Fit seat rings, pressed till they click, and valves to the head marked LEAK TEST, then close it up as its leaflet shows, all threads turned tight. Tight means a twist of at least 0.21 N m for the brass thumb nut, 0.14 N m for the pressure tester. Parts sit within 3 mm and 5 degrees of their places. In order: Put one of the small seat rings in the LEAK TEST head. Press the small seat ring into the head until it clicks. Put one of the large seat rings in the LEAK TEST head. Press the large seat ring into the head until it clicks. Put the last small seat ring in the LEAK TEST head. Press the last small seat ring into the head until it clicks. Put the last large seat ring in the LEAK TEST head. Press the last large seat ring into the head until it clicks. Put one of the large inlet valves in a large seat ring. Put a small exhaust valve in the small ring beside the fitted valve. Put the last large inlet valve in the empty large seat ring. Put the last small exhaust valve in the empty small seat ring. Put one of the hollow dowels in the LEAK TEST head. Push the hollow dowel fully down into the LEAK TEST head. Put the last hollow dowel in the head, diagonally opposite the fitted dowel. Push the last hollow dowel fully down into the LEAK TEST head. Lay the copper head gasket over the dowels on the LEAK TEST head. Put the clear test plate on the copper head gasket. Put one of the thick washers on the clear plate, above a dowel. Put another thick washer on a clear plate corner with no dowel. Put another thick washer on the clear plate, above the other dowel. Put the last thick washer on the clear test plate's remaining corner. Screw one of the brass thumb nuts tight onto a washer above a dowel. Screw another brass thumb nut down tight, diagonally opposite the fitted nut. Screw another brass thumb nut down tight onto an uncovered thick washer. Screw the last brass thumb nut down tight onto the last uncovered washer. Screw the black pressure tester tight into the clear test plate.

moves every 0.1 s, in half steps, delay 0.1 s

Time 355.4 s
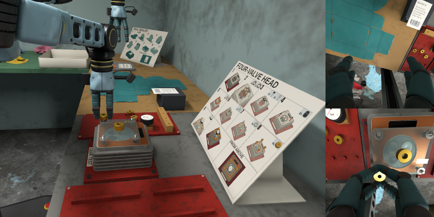C522 R461572406500600500498500400000t520497630i519504630m481504630r481498630e436502335 L451530527500600500548500412112t519566631i519434631m481434631r481566631e379487551

R497498500500644500500
R496498498500644500500
R497498497499644499500
R497498497499644499500
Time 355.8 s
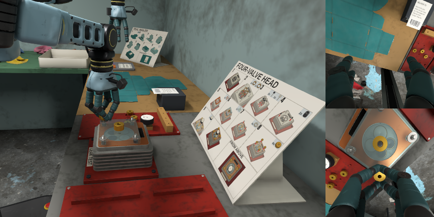C522 R461572406500600500424500435000t520496631i519504630m481504630r481498630e436502335 L451530527500600500548500412112t519566631i519434631m481434631r481566631e379487551

R499498499500644500500m500486493
R497498497500644500500
R497498497500646500500
R497498497500646500500
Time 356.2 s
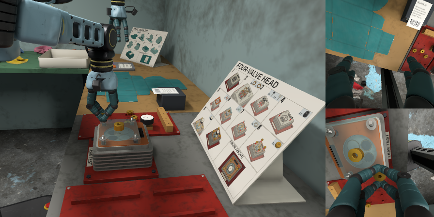C522 R461572406500600500401500514000t520496630i519503630m481504630r481498630e436502335 L451530527500600500548500412112t519566631i519434631m481434631r481566631e379487551

R497498497500644500500
R496498498500644500500
R496498498500644500500
R496498498500644500500
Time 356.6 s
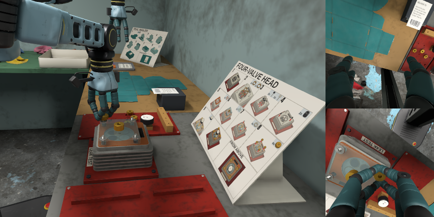C522 R461572406500600500446500584000t520497630i519503630m481504631r481498630e436503335 L451530527500600500548500412112t519566631i519434631m481434631r481566631e379487551

R496498498500636500500
R496498498500596500500m500485492
R496498498500552500500i500485492
hold
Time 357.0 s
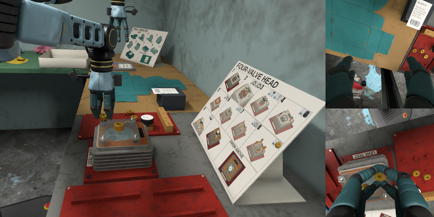C522 R461572406500600500505500600000t520497630i519503630m481505631r481498630e436503335 L451530527500600500548500412112t519566631i519434631m481434631r481566631e379487551

hold
hold
R496498498500484500500i500485492
R496498498500466500500t499504498i500491495m500491495r500507496
